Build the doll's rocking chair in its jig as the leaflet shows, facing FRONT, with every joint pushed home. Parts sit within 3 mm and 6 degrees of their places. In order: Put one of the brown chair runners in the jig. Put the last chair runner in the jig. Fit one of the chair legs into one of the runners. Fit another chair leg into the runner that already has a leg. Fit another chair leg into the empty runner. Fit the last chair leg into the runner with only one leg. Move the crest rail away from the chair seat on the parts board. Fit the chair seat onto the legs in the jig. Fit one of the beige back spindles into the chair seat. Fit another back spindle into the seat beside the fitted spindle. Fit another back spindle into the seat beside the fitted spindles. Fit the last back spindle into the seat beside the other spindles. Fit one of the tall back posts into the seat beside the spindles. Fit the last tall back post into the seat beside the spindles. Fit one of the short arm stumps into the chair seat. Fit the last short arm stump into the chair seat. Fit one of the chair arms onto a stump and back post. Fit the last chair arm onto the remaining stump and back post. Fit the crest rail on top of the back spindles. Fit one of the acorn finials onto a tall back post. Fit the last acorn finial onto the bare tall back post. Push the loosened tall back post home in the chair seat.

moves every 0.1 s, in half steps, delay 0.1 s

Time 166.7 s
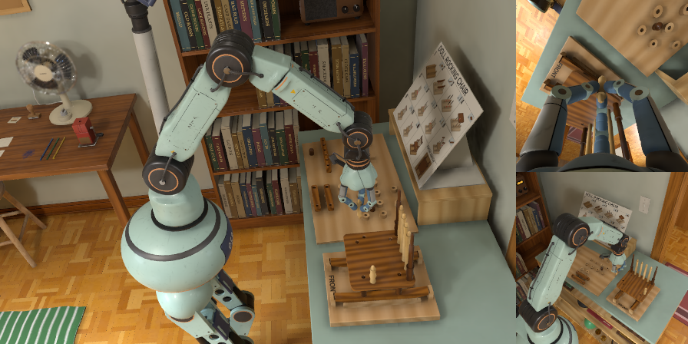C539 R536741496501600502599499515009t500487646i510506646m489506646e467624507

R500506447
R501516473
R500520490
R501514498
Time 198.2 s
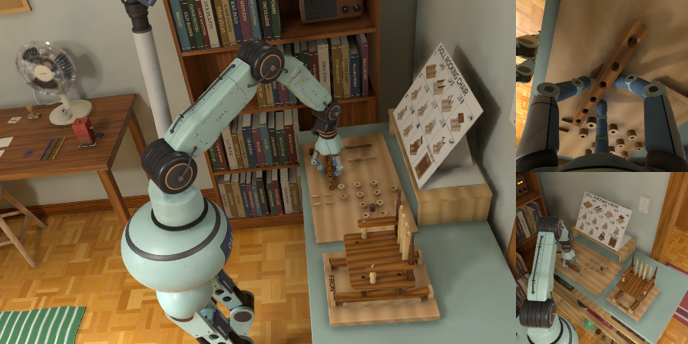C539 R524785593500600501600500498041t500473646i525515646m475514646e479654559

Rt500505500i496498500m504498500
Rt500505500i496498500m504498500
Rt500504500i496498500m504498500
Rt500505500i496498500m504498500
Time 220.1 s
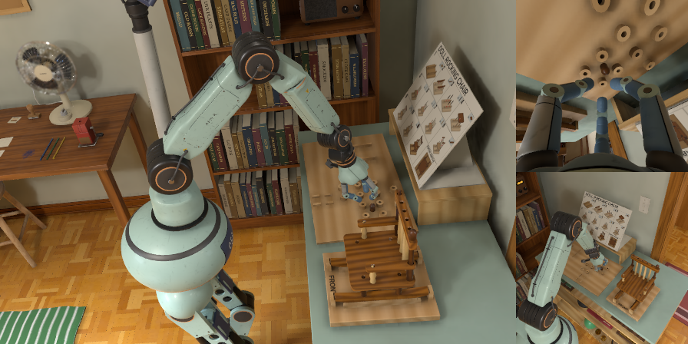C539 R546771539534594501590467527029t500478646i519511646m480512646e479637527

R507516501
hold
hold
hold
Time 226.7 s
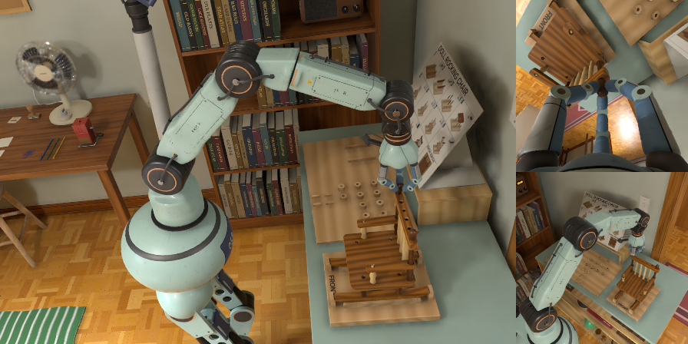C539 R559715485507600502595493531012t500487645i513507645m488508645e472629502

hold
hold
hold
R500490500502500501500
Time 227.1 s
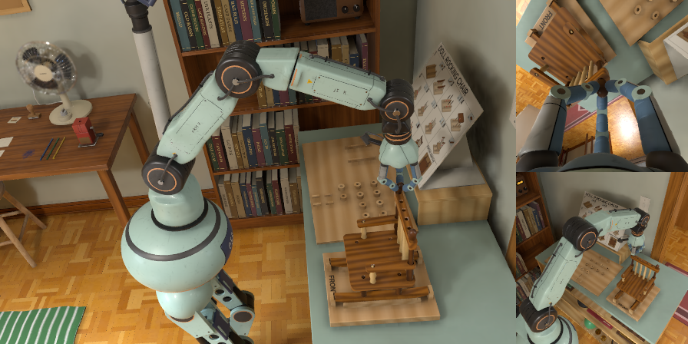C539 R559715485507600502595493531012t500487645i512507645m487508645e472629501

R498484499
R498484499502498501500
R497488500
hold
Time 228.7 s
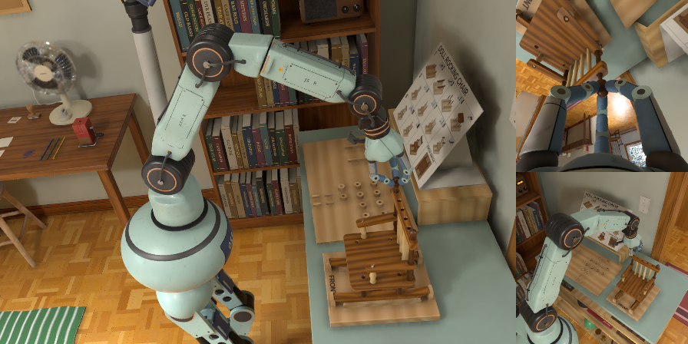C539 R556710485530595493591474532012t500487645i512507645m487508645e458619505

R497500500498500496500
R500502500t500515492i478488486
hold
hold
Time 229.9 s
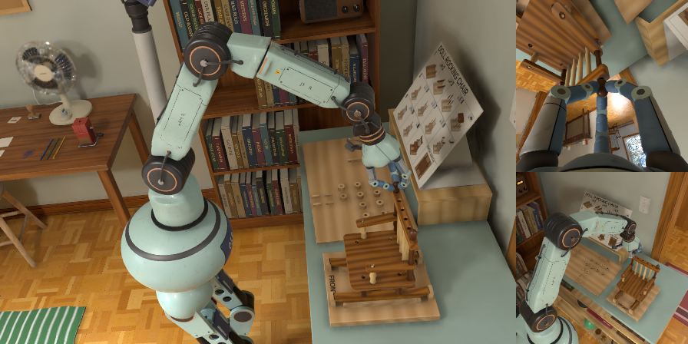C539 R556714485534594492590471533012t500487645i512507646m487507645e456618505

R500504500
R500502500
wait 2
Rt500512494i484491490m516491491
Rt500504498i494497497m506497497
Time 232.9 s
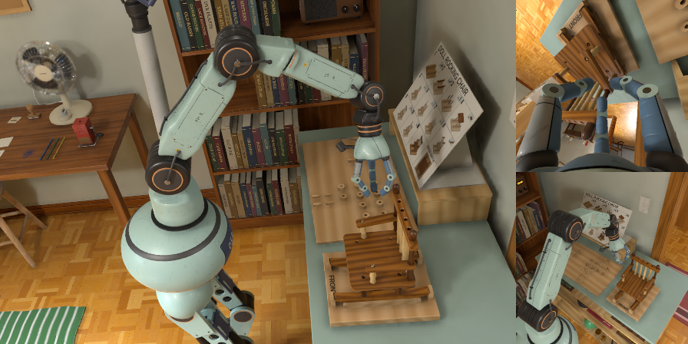C539 R546730498500590457590519539029t500477646i519511647m481511646e469626517

R528566509464496507500
R533568503465494503500
R538568499470494500500
R538564497481496498500
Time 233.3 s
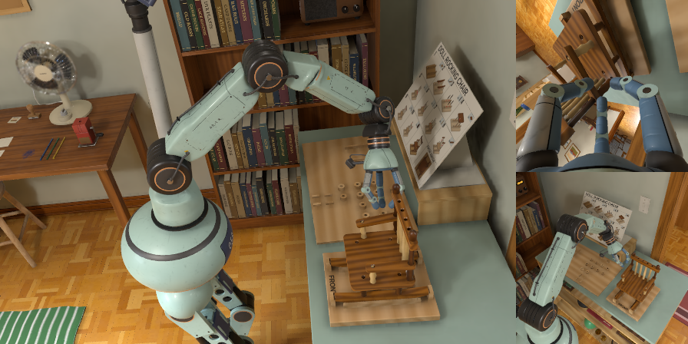C539 R552744498497576435588533535029t500477646i519511647m481511646e483642525

R533554493490498500500
R521536489496498499500
R511520489
hold
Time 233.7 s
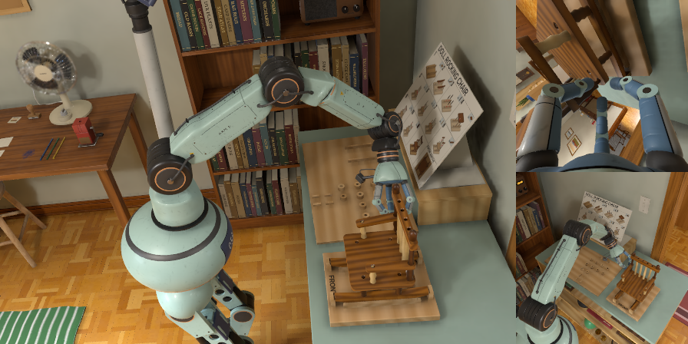C539 R558754496498571430587536533029t500477646i519511647m481511646e492655527

R501502498
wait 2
Rt500505500i494497500m505497500
Rt500511500i489494500m510494500
Rt500511500m510494500
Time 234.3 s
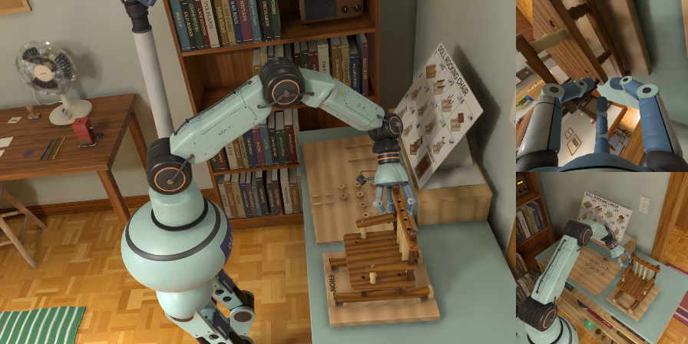C539 R559755496498571430587535534027t500478646i519511647m481511646e492656527

Rt500502499i496498498m503498499
Rt500506497i491495495m509495495
Rt500502499i496498498m503498498
Rt500508498i491495496m509495496
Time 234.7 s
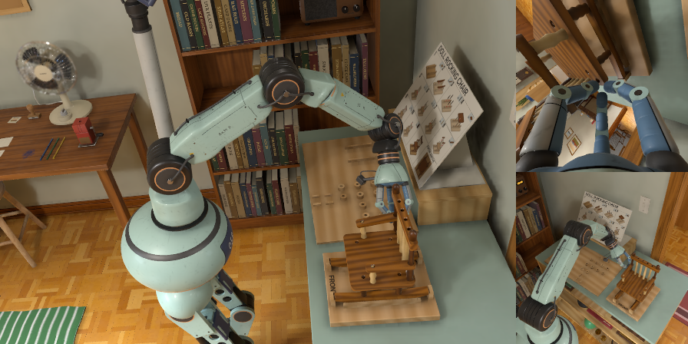C539 R559755496498571430587535534008t500487645i509506645m490506645e492655527

Rt500509496i488493494m511494494
Rt500510495i487492492m513493492
Rt500498502i503502502m498502502
Rt500499501i500501500m500501501
Ri500501500
R498500499m501500500
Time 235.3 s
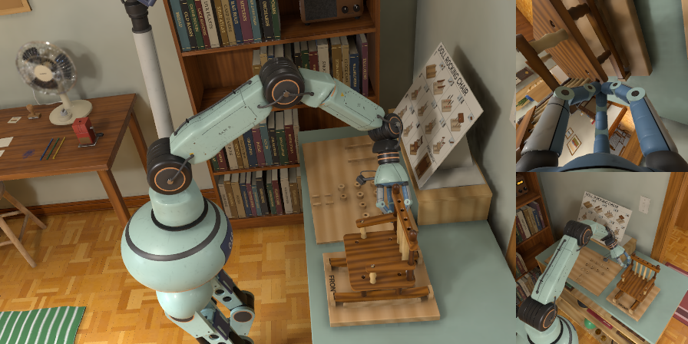C539 R559755496498571430587535534001t500490646i507504645m492504645e492655527

R498502493t500505497i493496496m507497496
R497504488498500499500t500510495i487492492m513493492
R498502486t500511494i486492491m514493491
R500500487t500504498i494497497m506497497
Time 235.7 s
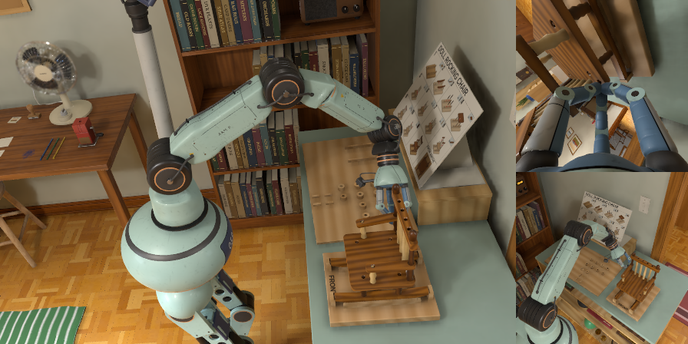C539 R558755494499571429587535534000t500492645i505503644m494503644e492655527

R500500490t500499500i499500500m500501500
R499500492
R499500494i499499499
R499500494t500501500i499499499
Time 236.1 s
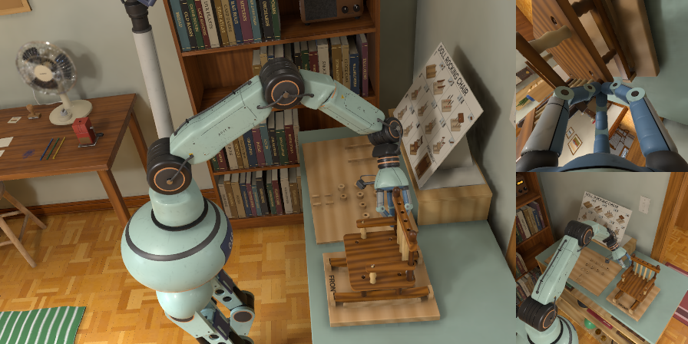C539 R558755492499571429588535533001t500491645i506503645m493504645e492655525

Rt500506498i493496496m507496496
R500500497t500510495i487493492m513493492
Rt500508496i489494493m510494494
Rt500497501i502502501m497502502
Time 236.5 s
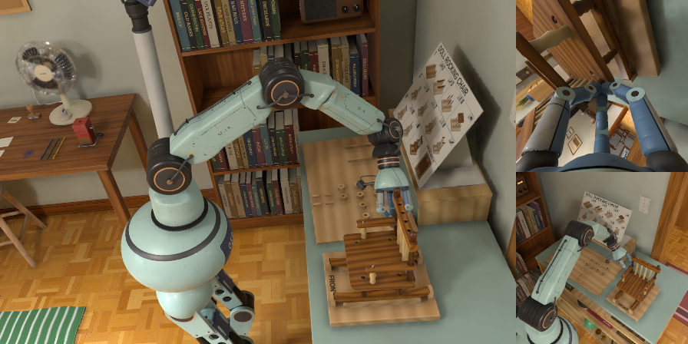C539 R558755491499571429588535533000t500492645i506503645m494503644e492655525

Rt500500501i499499499m501500500
Rt500502499i496498498m503498499
Rt500506497i493496496m506496496
Rt500499501i502501502m498501502
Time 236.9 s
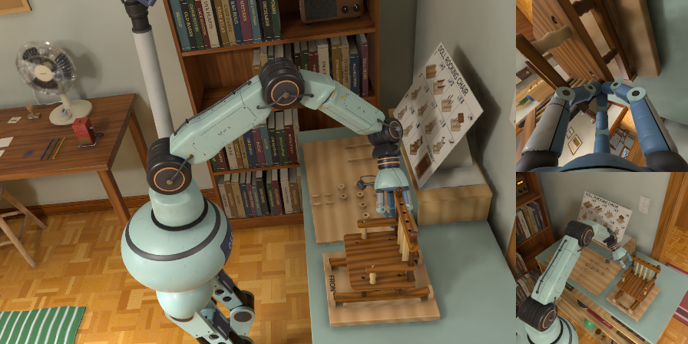C539 R558755491499571429588535533000t500491646i507503645m494504645e492655525

Ri502502502
hold
Ri501501500
hold
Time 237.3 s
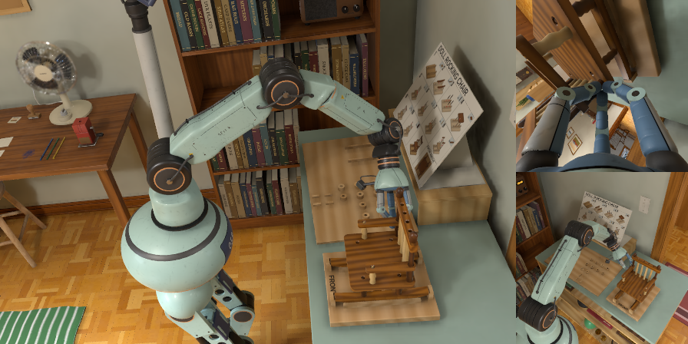C539 R558755491499571429588535533003t500490647i508505647m492505646e492655525

Rm498500501
hold
hold
hold
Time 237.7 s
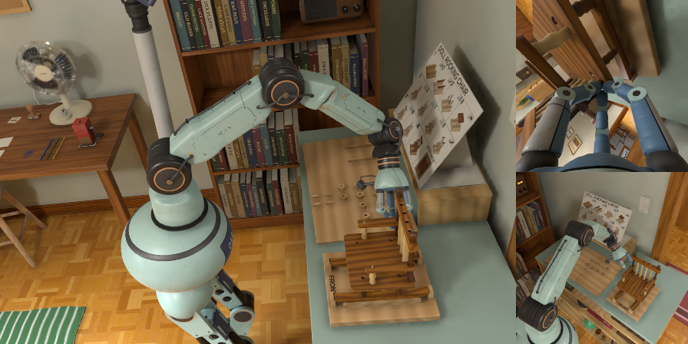C539 R558755491499571429588535533003t500490647i509505646m492505647e492655525

Rm498500500
R501500506
R501496521
R501492534
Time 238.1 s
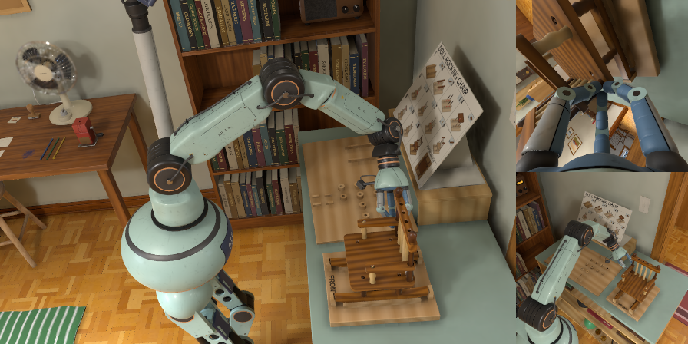C539 R558755492499571429588535533004t500490647i509505646m491505646e492655525

R502490537503502500500
R508478529506506499500m501500500
R517460518507510501500
R522444504511516499500
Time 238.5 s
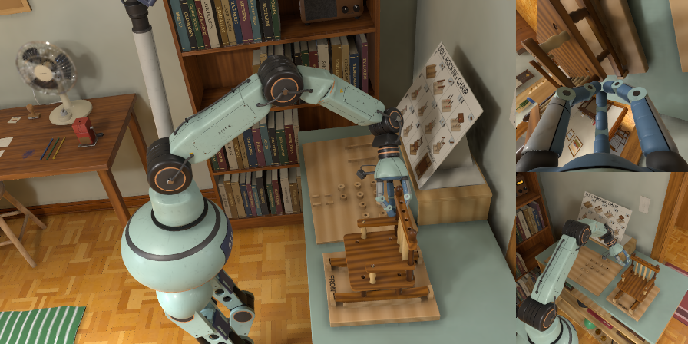C539 R560751499497573431589534532004t500490647i509505646m490505647e492655528

R526436495518522496500
R526434490524524496500
R523436483526526495500
R523438480531526493500
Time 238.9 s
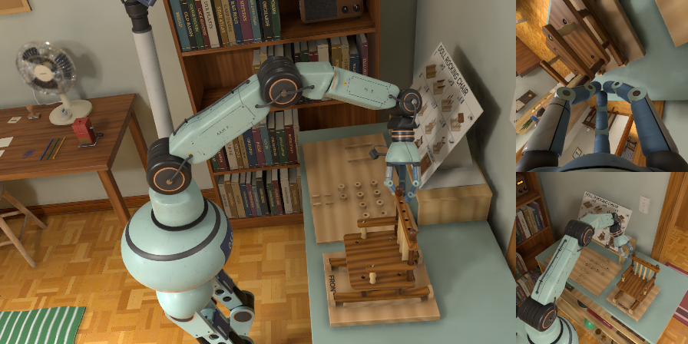C539 R565737499489582444594527521004t500490647i509505646m491505647e491653524

R519442479532524492500
R516442477533522490500
R515442474533522487500
R511442473533518487500
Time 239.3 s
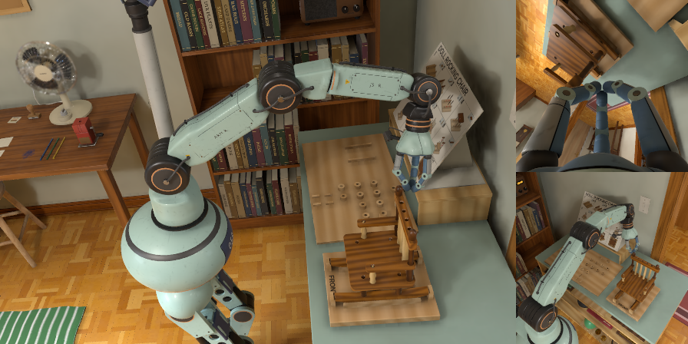C539 R569724494487594468598517509004t500490647i509505646m491505647e491651515

R505440471533516487500
R489444471528512486500
R470454474524508486500
R457462480520506487500
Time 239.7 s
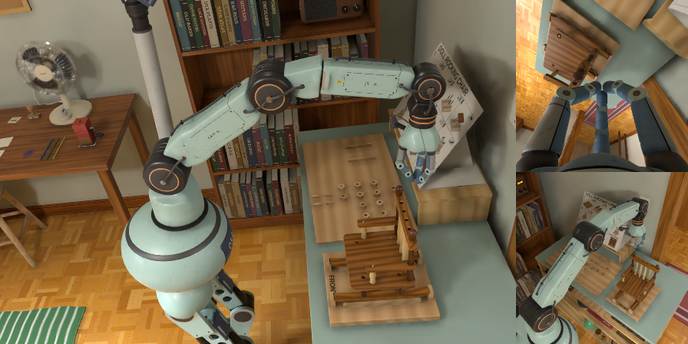C539 R568712489495599491600505501004t500490647i509505646m491505647e487645506

R451474485513504493500
R459490491508504496500
R475500496
R490504497
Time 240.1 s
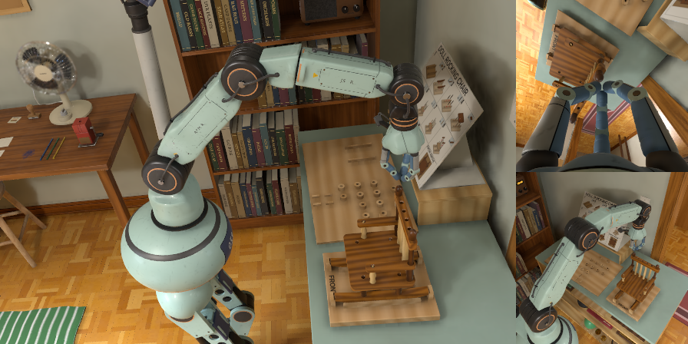C539 R559708486500600500600500497004t500490647i509505646m491505647e475632502

hold
hold
hold
R500510500
R501520498
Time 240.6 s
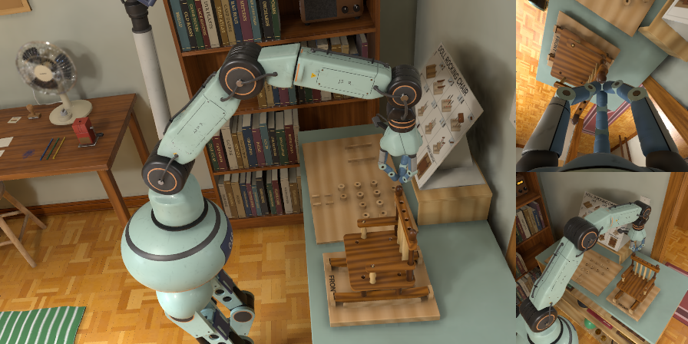C539 R559708486500600500600500497004t500490647i509505646m491505647e474631502

R501524498
R500522497
R500518500
R500512500
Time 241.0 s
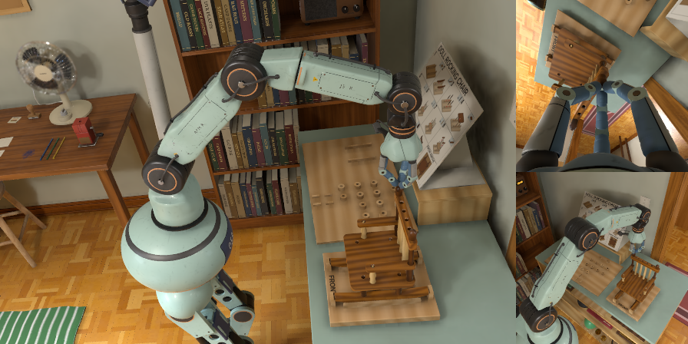C539 R559713485500600500600500497004t500490647i509505646m491505647e474632502

R500508500
R500504500
hold
R500502500
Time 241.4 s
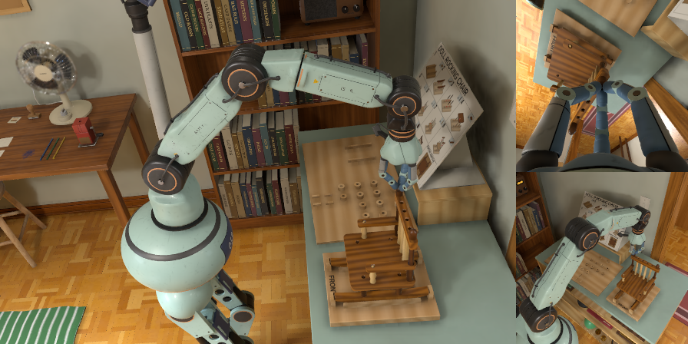C539 R559715485500600500600500497004t500490647i509505646m491505647e475632502

hold
hold
R500484500t500487499i511506500m489507500
R500466500t500475498i524514499m476514499
R494448501t500473499i526515499m475514499
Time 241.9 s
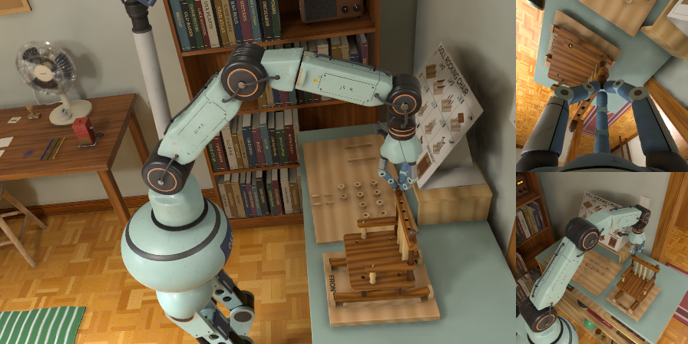C539 R559712485500600500600500497014t500484646i513507646m487507647e475632502

R483436499t500482500i517510500m483510500
R454432500
R426432501t500498501i501501501m498501501
R405442502
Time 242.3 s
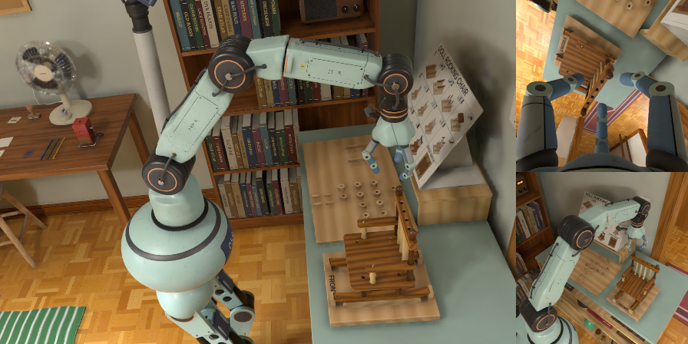C539 R552699486500600500600500497060t500462646i533519646m467519646e468626503

R399458503
R415484502
R433504501
R463518499
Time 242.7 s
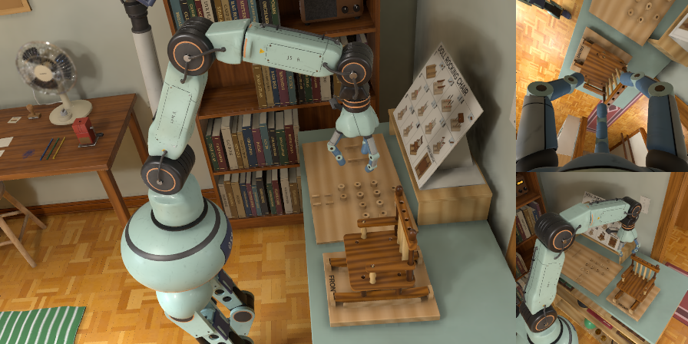C539 R532691486501600500600499497060t500462647i533519647m467519647e449614506

R486522499
hold
R500504500
hold
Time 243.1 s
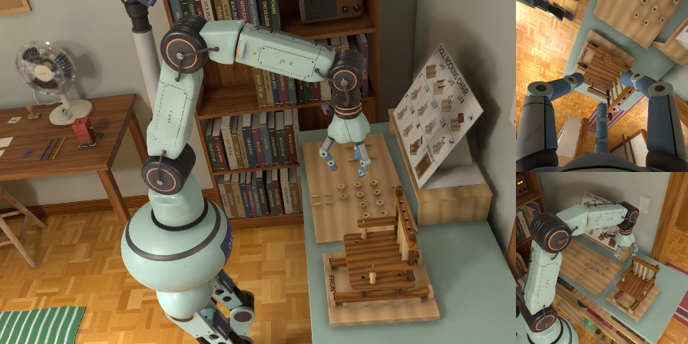C539 R529695486500600500600500497060t500462647i533519647m467519647e445612506

hold
hold
hold
hold
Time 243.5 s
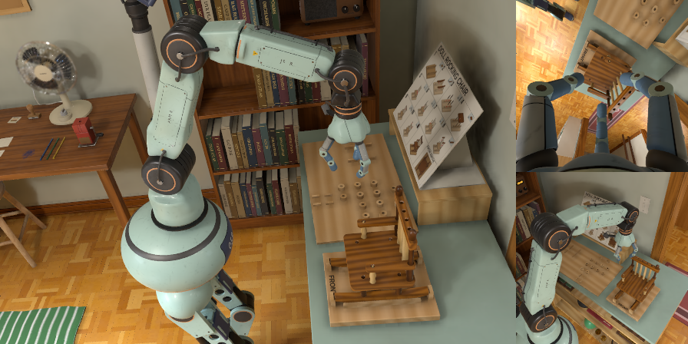C539 R529695486500600500600500497060t500462647i533519647m467519647e445612506

hold
hold
hold
hold
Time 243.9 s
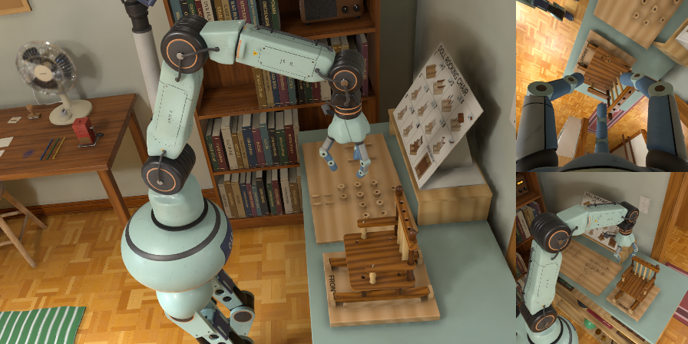C539 R529695486500600500600500497060t500462647i533519647m467519647e445612506

done
